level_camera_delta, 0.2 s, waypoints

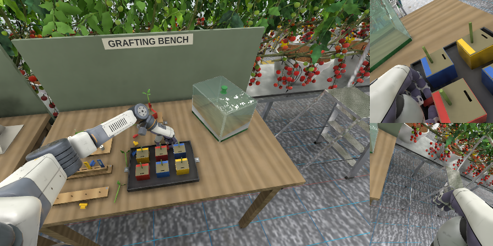R 588 253 118, 0 100 0, 26 0 97, 96, tips 15 -12 123, 21 106 124, 4 106 125, -13 107 122, -28 104 102. L -80 655 486, 4 97 -23, -98 0 -18, 5, tips 18 -31 107, 19 -58 107, 7 -44 70, -10 -40 62, -21 -39 56. Base. Head 15 45. Camera 664, 0 71 71, 100 0 0

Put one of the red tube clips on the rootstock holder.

R500500500 L500496500500500500497t500497498i500501501m500500497r500500498l500500499 B500500500
